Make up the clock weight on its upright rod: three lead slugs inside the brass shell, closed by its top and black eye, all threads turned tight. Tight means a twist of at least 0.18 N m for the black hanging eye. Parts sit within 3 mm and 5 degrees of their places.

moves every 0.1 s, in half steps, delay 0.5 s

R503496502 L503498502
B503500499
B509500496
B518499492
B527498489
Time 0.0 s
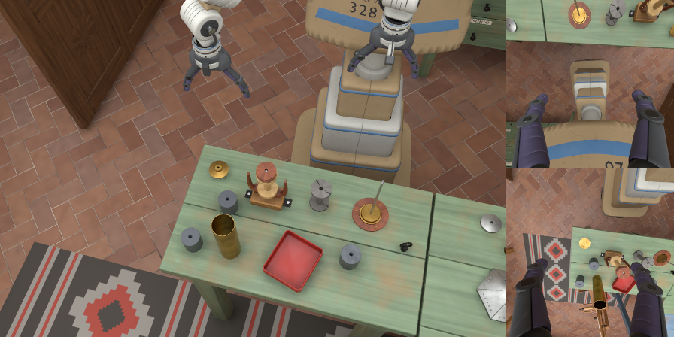C562 R462739432500600500598500483126t500426646i500574647e458663486 L561735439500600500402500517126t500575646i500426647e617658448

B535498486
B539498485
B540498484
R504496505 B539498484
B536498485
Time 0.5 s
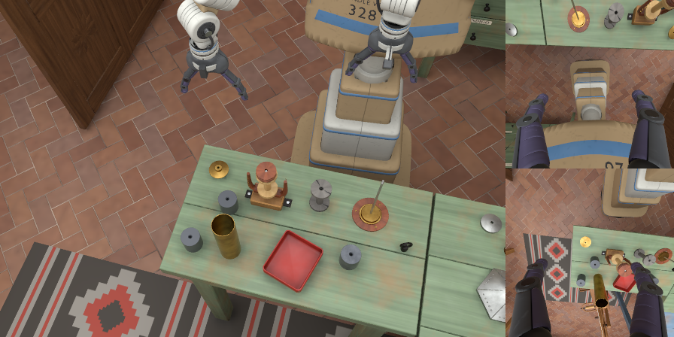C562 R460738429500600500598500481126t500426646i500574647e457663483 L559735434500600500402500519126t500575646i500426647e615658444

B529498488
B522498491
B513499495
hold
hold
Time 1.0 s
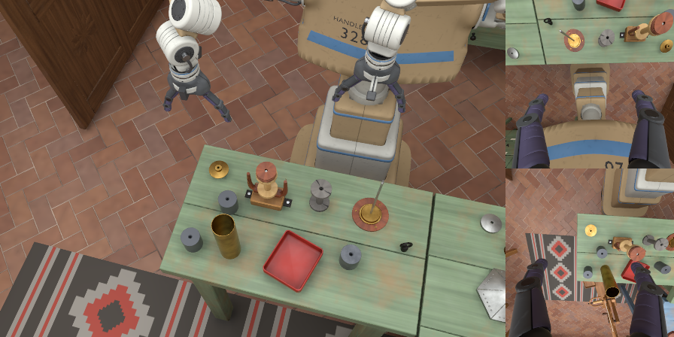C562 R452739416500600500597500476126t500426646i500574647e451663471 L551735417500600500403500524126t500575646i500426647e607658423

hold
hold
hold
hold
hold
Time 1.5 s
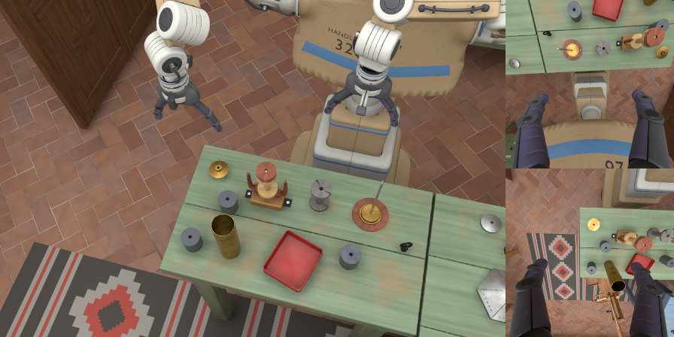C562 R447739410500600500596500473126t500426646i500574647e447663466 L545735408500600500404500527126t500575646i500426647e602658412

hold
R502496504
R495494504499502502500
R484490506496504502500
R470484511492506502500
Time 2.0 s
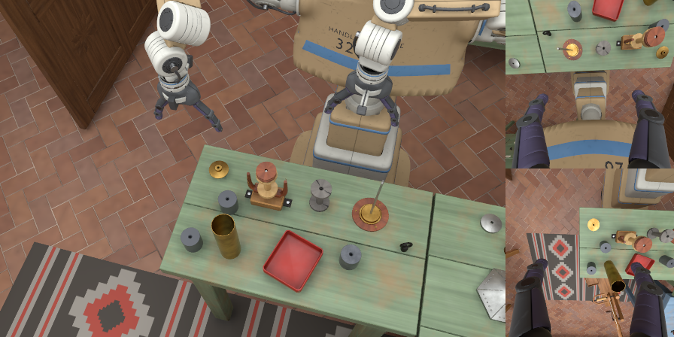C562 R447739410500600500596500473126t500426646i500574647e448663465 L546735408500600500404500526126t500575646i500426647e602658413

R456478521489510502500e490494536
R445472528488512504500e492492548
R433470534485514504500e488496557
R426472541482516502500e482504565
R423478549480516501500e481510574
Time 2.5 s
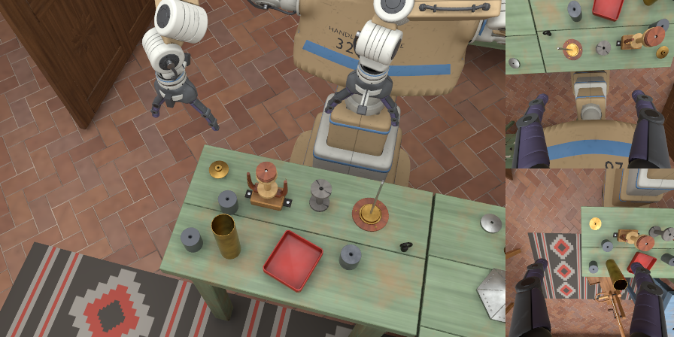C562 R444738411499600498596500472126t500426646i500574647e447663466 L546735408500600500404500527126t500575646i500426647e602658413

R423486556478516500500e479518580
R428496559478516497500e476528581
R432508560477516494500e475540580
R441524554477514491500e475552575
R452538545477510491500e475564568
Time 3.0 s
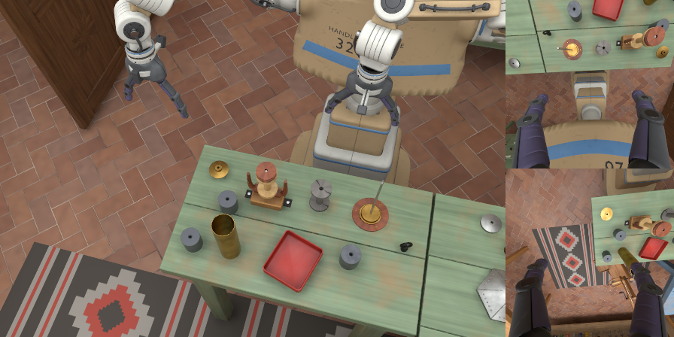C562 R429732418497599486592497462126t500426646i500574647e443663481 L546735408500600500404500527126t500575646i500426647e602658413

R469550532478506490500e474572555
R481560516479500488500e474580545
R496566495479496488500
R511568476479492488500e475584512
R524564458480486491500e476580496
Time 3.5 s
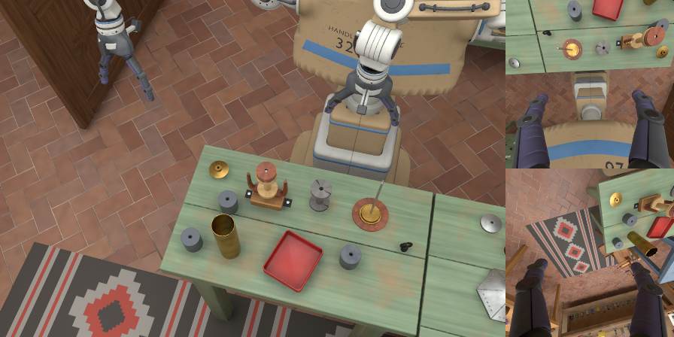C562 R409733432499594466586483451126t500426646i500574647e437672504 L546735408500600500404500527126t500575646i500426647e602658412

R535554446482482495500e478574483
R544544436483480496500e478570468
R550534427484478499500e480556462
R552524424484476501500e484542453
R551514429487476505500
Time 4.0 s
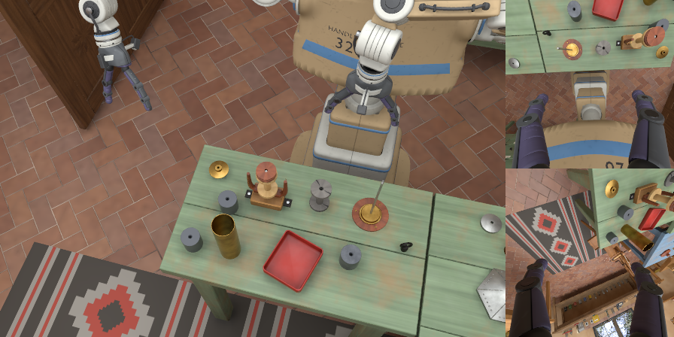C562 R406751431512584446583462459126t500426646i500574647e430693514 L546735408500600500404500527126t500575646i500426647e603658412

R552504431488476506500
R547498442490480508500e493516454 Le493502503
R540494449490482508500e494506462
R535488456492484509500e496500463
R531490465494486508500e498500467
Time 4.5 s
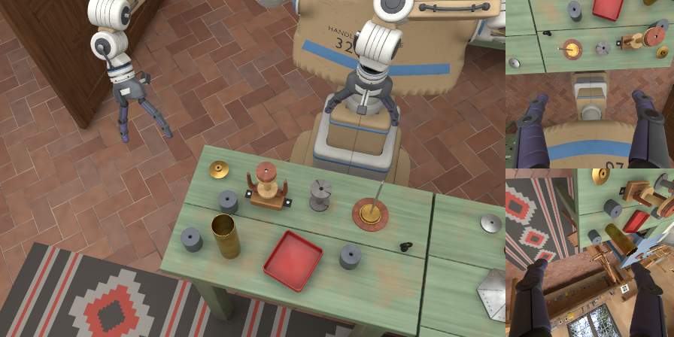C562 R417761413525575439588456483126t500426646i500574647e426708506 L546735408500600500404500527126t500575646i500426647e603658412

R523490474495490507500e500496476
R515492486497494505500
R509494494
hold
hold
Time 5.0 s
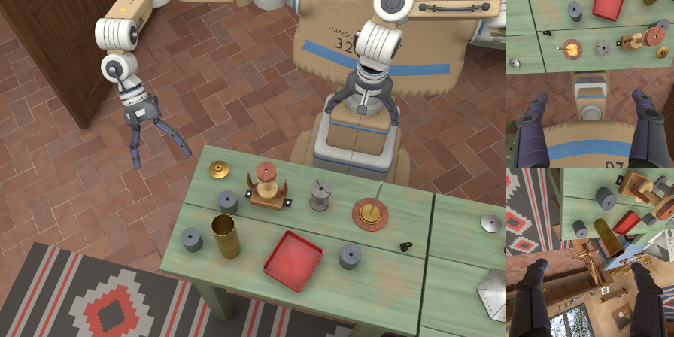C562 R428761398531572438593462502126t500426646i500574647e424712495 L546735408500600500404500527126t500575646i500426647e603658412

hold
hold
R503494502
R505494503
R505494503
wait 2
R505502496499498502500t500508500i500492500 L508500498500496500500
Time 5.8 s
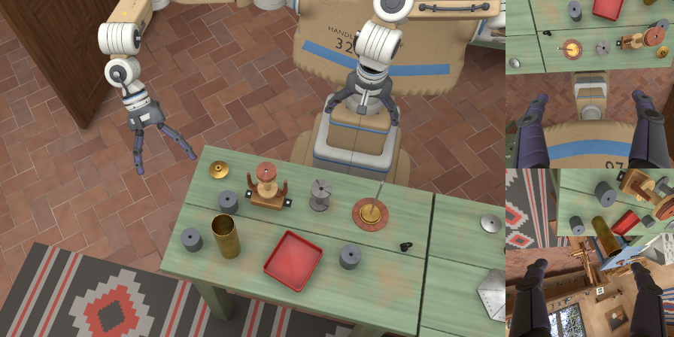C562 R430760395531572438593465506126t500426646i500574647e424712492 L546735408500600500404500527126t500575646i500426647e602658412

R507512490499496504500t500512500i500488500 L513504495500492500500
R509528480500494507500t500511500i500489500 L522510489500486500500
R513542467498492511500t500509499i500490499 L533514484500480500500
R516558455496488517500t500506500i500489500 L543520476500470500500e533504477
R519570448494486520500t500505500i500489500 L551526472500462500500e540504474
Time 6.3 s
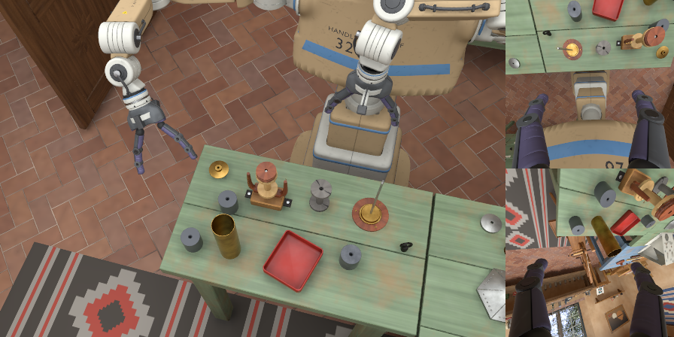C562 R430760395531572438593465506126t500426646i500574647e424711492 L546735408500600500404500527126t500575646i500426647e602658412

R518578442492486522500t500506500i500489500 L563530465500454500500
R519582440492484522500t500507500i500496500 L574536459500448500500
R519580440492484522500t500508500i500496500 L581540453500444500500
R520578443492486522500t500501500 L586544450498438499500
R517566451492488519500t500504500i500485499 L584544451498438499500
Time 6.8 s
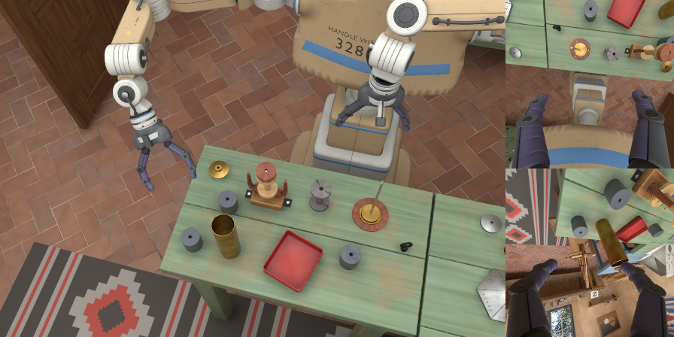C562 R433771387529574439595474515096t500442646i500555647e424714485 L553739403500600500400500507126t500575646i500426647e608659407

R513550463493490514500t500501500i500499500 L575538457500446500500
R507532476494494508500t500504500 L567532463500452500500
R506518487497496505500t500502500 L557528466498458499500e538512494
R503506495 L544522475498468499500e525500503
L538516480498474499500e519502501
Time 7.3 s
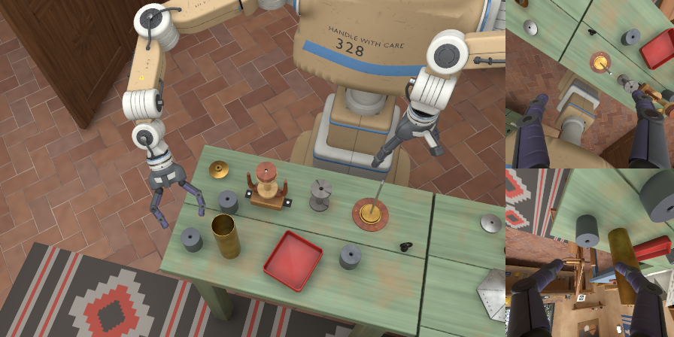C562 R437793371525575438595493530080t500450646i500547647e427723469 L573750391500600500409500457126t500575646i500426647e625666396

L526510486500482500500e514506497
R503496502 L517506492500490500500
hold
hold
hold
